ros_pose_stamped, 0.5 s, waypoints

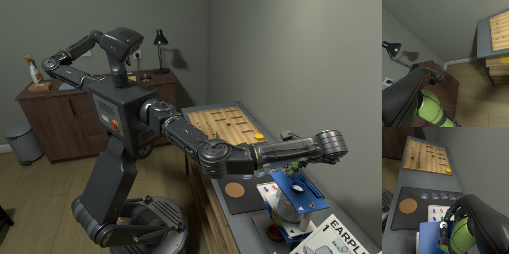R 201 -658 268, -18 19 -97, 90 43 -8, 6, tips 17 29 107, 19 56 108, 7 45 64, -10 42 57, -22 41 52. L 312 482 386, 0 0 -100, -100 0 0, 96, tips 15 12 123, 21 -106 124, 4 -106 125, -13 -107 122, -28 -104 102. Base. Camera -415 -793 815, 61 57 -55, 67 -74 -3
right_pose: {position: {x: 0.2010, y: -0.6579, z: 0.2680}, orientation: {x: -0.534, y: -0.835, z: -0.033, w: 0.127}}
right_gripper: {position: 0.0063}
right_thumb: {thumb_x: 0.0169, thumb_y: 0.0290, thumb_z: 0.1072}
right_index: {index_x: 0.0188, index_y: 0.0558, index_z: 0.1083}
right_middle: {middle_x: 0.0067, middle_y: 0.0449, middle_z: 0.0642}
right_ring: {ring_x: -0.0097, ring_y: 0.0423, ring_z: 0.0569}
right_little: {little_x: -0.0220, little_y: 0.0408, little_z: 0.0519}
left_pose: {position: {x: 0.3118, y: 0.4819, z: 0.3857}, orientation: {x: -0.707, y: 0.707, z: 0.000, w: 0.000}}
left_gripper: {position: 0.0960}
left_thumb: {thumb_x: 0.0150, thumb_y: 0.0120, thumb_z: 0.1231}
left_index: {index_x: 0.0211, index_y: -0.1057, index_z: 0.1242}
left_middle: {middle_x: 0.0040, middle_y: -0.1062, middle_z: 0.1253}
left_ring: {ring_x: -0.0125, ring_y: -0.1069, ring_z: 0.1215}
left_little: {little_x: -0.0281, little_y: -0.1044, little_z: 0.1022}
base: {forward: 0.0000, left: 0.0000, turn_left: 0.000}

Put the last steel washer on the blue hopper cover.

right_pose: {position: {x: 0.2013, y: -0.6581, z: 0.2582}, orientation: {x: -0.534, y: -0.835, z: -0.030, w: 0.130}}
right_gripper: {position: 0.0024}
right_thumb: {thumb_x: 0.0172, thumb_y: 0.0310, thumb_z: 0.1055}
right_index: {index_x: 0.0200, index_y: 0.0512, index_z: 0.1060}
right_middle: {middle_x: 0.0067, middle_y: 0.0450, middle_z: 0.0642}
right_ring: {ring_x: -0.0098, ring_y: 0.0425, ring_z: 0.0567}
right_little: {little_x: -0.0217, little_y: 0.0408, little_z: 0.0518}
left_pose: {position: {x: 0.3118, y: 0.4820, z: 0.3857}, orientation: {x: -0.707, y: 0.707, z: 0.000, w: 0.000}}
